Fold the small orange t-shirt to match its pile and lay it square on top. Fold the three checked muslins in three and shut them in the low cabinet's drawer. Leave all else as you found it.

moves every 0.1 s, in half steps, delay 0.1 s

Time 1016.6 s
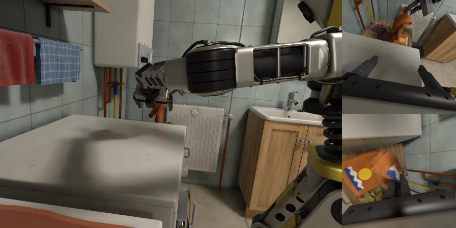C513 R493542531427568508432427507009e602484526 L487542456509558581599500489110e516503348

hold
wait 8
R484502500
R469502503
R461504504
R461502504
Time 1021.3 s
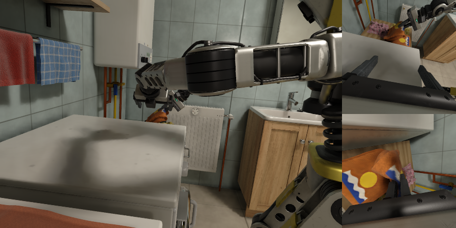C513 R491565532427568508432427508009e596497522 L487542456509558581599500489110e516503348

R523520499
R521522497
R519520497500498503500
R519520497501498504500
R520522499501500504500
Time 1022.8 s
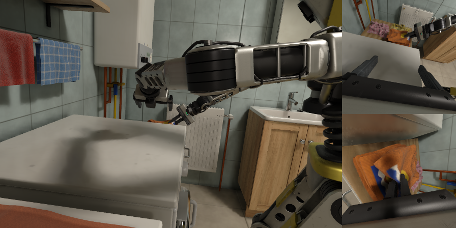C513 R505581530423564508437423507009e610510527 L487542456509558581599500489110e516502348

R511516498
R510516499
hold
R503502500
hold
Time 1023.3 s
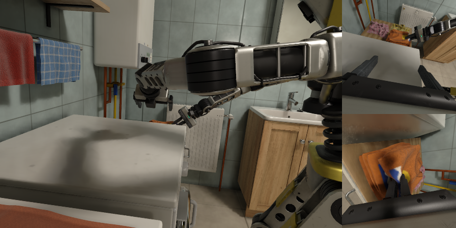C513 R507583530423564508437423507009e612512527 L487542456509558581599500489110e516502348

hold
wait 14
R497498500500500500510
R494496500500500500512
R493494501
R493492501500500500510
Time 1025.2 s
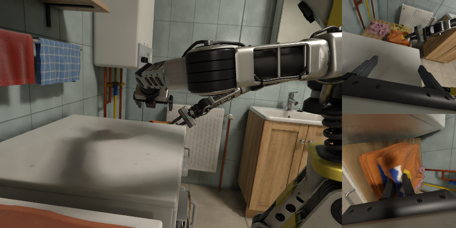C513 R507583530423564508437423507021e611512527 L487542456509558581599500489110e516502348

R494492500
R494494500499500498510
R493492501
R496494501
R506498500
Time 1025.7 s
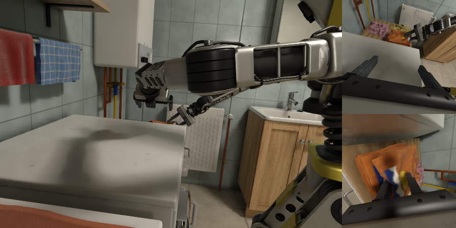C513 R505581530424564508436423507041e609509527 L487542456509558581599500489110e516502348

R513498499
R517500498
R517502498
R517502498
R517500498
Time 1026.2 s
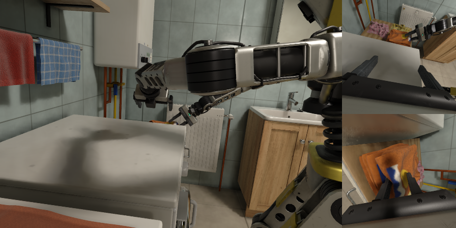C513 R509581530424564508436423507041e614510529 L487542456509558581599500489110e516502348

R516502497
R517502498
R521498497
R527498498
R529498496
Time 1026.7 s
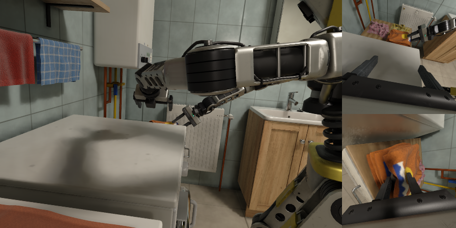C513 R514581529424564508436423507041e620511531 L487542456509558581599500489110e516503348

R529498496
R529498496
R527498498
R527498498
R527494498e525492507
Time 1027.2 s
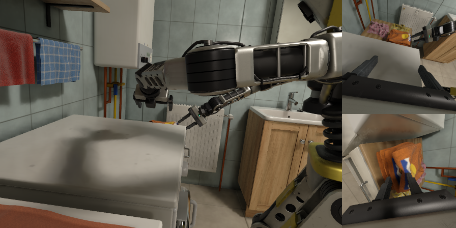C513 R522580528424564508436423507041e628512532 L487542456509558581599500489110e516503348

R524476497500500494500e513468512
R519456497499500487500
R517448496498500483500
R519448497498500483500
R519448497497500484500
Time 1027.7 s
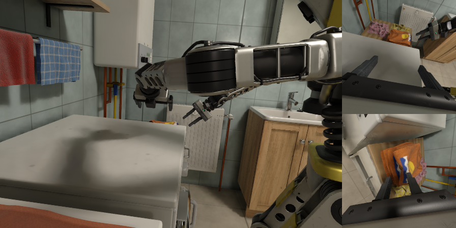C513 R528571528430571508430429508041e631500536 L487542456509558581599500489110e516503348

R516450497495502485500
R504464505491510489500
R492480512485518495500
R483484517479526497500
R481482521476532497500
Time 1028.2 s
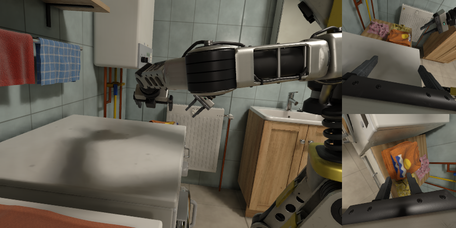C513 R528560530438578507425438525041e630494536 L487542456509558581599500489110e516503348

R480480523476536497500
R480480526473540497500
R477478525470542497500
R477476528470544497500
R475474529472548498500
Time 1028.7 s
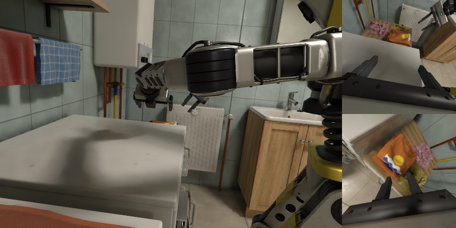C513 R523555536443582508438451561041e624493535 L487542456509558581599500489110e516503348

R474474531472550498500e467484492
R474474531472550498500e464484489
R475474529472548498500
R477474528473548497500
R475476529475548498500
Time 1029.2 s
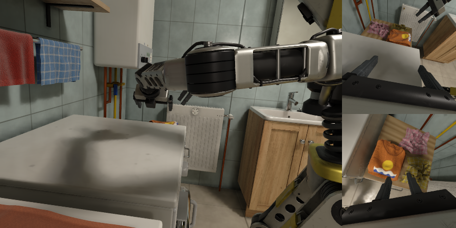C513 R516548544450586510474474593041e614490532 L487542456509558581599500489110e516503348

R477476528477548498500
R478478527480544499500
R481478524483540499500
R481482521483538499500
R485484519486534499500
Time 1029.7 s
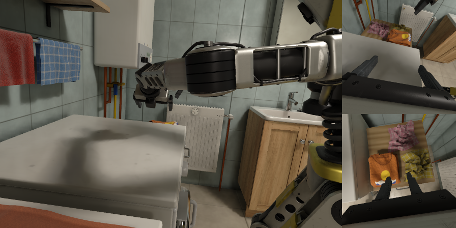C513 R510542551456589512514494599041e603489527 L487542456509558581599500489110e516503348

R486488515489528499500
R492492509494516500500
hold
hold
hold
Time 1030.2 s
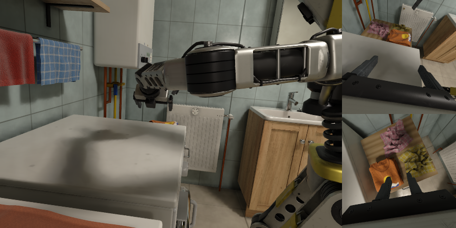C513 R508540554459590513531500595041e599488524 L487542456509558581599500489110e516503348

R500530479500494497495
R500558457499488496490
R501572449498486494500
R501568449499488493496
R499568448500486494500
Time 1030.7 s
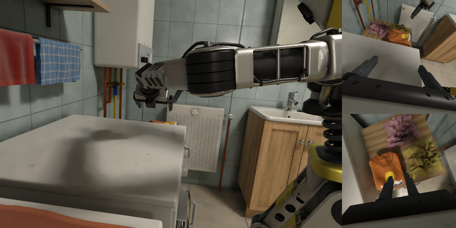C513 R508555542462592508521500598027e599494524 L487542456509558581599500489110e516503348

R499568448499486496495
R501568449498486494500
R501566452499488493500
R501552470499492496500
R501538492
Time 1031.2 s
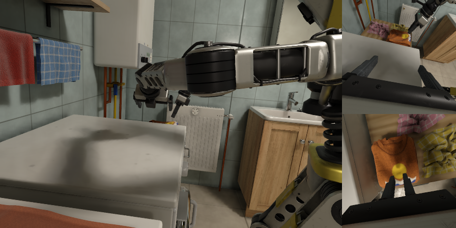C513 R508571531466594504511500599022e597501521 L487542456509558581599500489110e516503348

R500532500500500500500
R499532498
R498530501
R500532500
R500532500
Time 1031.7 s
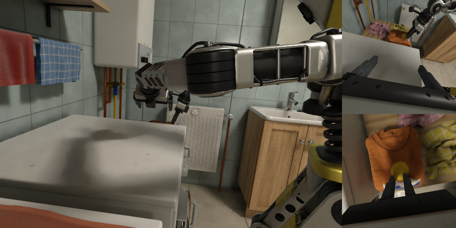C513 R508580531466594504511500599022e595506519 L487542456509558581599500489110e516503348

R500526500
R500500500
R500472500
R501460502
R501458502
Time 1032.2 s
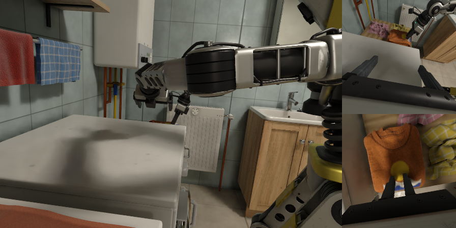C513 R508578531466594504511500599022e596505520 L487542456509558581599500489110e516503348

R500458500
R502454499500500500503
R510438502500506503503
R518422503500512503500
R522414504500512503500e534448526
